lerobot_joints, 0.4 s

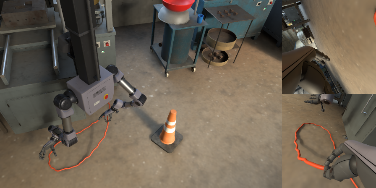R joints -52 17 98 -110 41 102, 56 -167 231, -22 16 -96, 70 71 -4, 43, tips 21 51 118, 22 68 127, 5 150 106, -20 141 101, -44 120 87. L joints -16 11 86 127 98 -150, 145 449 233, -79 51 -33, -57 -81 14, 96, tips 15 12 123, 26 -105 124, 5 -106 125, -16 -106 122, -40 -102 103. Torso joints 23. Base. Camera -993 642 2003, 44 -53 -72, -75 -66 4
{"right_j1.pos": -51.7, "right_j2.pos": 17.1, "right_j3.pos": 97.9, "right_j4.pos": -109.9, "right_j5.pos": 41.4, "right_j6.pos": 102.0, "right_grip.pos": 45, "right_thumb_x.pos": 20.8, "right_thumb_y.pos": 50.9, "right_thumb_z.pos": 118.4, "right_index_x.pos": 22.3, "right_index_y.pos": 68.3, "right_index_z.pos": 126.7, "right_middle_x.pos": 5.0, "right_middle_y.pos": 149.7, "right_middle_z.pos": 105.9, "right_ring_x.pos": -19.7, "right_ring_y.pos": 141.4, "right_ring_z.pos": 100.8, "right_little_x.pos": -43.9, "right_little_y.pos": 120.2, "right_little_z.pos": 87.4, "left_j1.pos": -16.2, "left_j2.pos": 10.9, "left_j3.pos": 86.4, "left_j4.pos": 126.7, "left_j5.pos": 98.2, "left_j6.pos": -149.9, "left_grip.pos": 100, "left_thumb_x.pos": 15.0, "left_thumb_y.pos": 12.0, "left_thumb_z.pos": 123.1, "left_index_x.pos": 25.9, "left_index_y.pos": -105.4, "left_index_z.pos": 124.4, "left_middle_x.pos": 5.0, "left_middle_y.pos": -106.2, "left_middle_z.pos": 125.3, "left_ring_x.pos": -16.1, "left_ring_y.pos": -106.3, "left_ring_z.pos": 121.7, "left_little_x.pos": -39.7, "left_little_y.pos": -102.0, "left_little_z.pos": 103.2, "t1.pos": 23.2, "forward.pos": 0.0, "left.pos": 0.0, "turn_left.pos": 0.0}

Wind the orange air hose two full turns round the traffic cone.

{"right_j1.pos": -52.6, "right_j2.pos": 18.0, "right_j3.pos": 100.1, "right_j4.pos": -110.4, "right_j5.pos": 41.6, "right_j6.pos": 103.9, "right_grip.pos": 29, "right_thumb_x.pos": 21.1, "right_thumb_y.pos": 54.3, "right_thumb_z.pos": 116.8, "right_index_x.pos": 21.6, "right_index_y.pos": 60.4, "right_index_z.pos": 124.8, "right_middle_x.pos": 5.0, "right_middle_y.pos": 149.0, "right_middle_z.pos": 105.6, "right_ring_x.pos": -20.1, "right_ring_y.pos": 141.9, "right_ring_z.pos": 101.0, "right_little_x.pos": -44.3, "right_little_y.pos": 120.3, "right_little_z.pos": 87.3, "left_j1.pos": -16.3, "left_j2.pos": 10.9, "left_j3.pos": 86.4, "left_j4.pos": 126.6, "left_j5.pos": 98.1, "left_j6.pos": -149.9, "left_grip.pos": 100, "left_thumb_x.pos": 15.0, "left_thumb_y.pos": 11.9, "left_thumb_z.pos": 123.1, "left_index_x.pos": 25.9, "left_index_y.pos": -105.4, "left_index_z.pos": 124.4, "left_middle_x.pos": 5.0, "left_middle_y.pos": -106.2, "left_middle_z.pos": 125.3, "left_ring_x.pos": -16.1, "left_ring_y.pos": -106.3, "left_ring_z.pos": 121.7, "left_little_x.pos": -39.7, "left_little_y.pos": -102.0, "left_little_z.pos": 103.2, "t1.pos": 23.2, "forward.pos": 0.0, "left.pos": 0.0, "turn_left.pos": 0.0}
